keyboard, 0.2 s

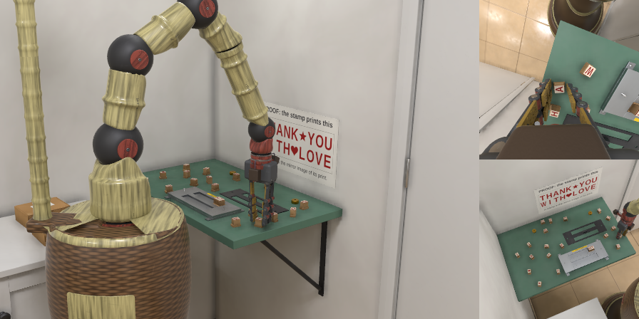R 68 690 1758, 0 100 0, -85 0 52, 34. Camera 723, 0 28 96, 100 -1 0

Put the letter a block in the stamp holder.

> r1 x24
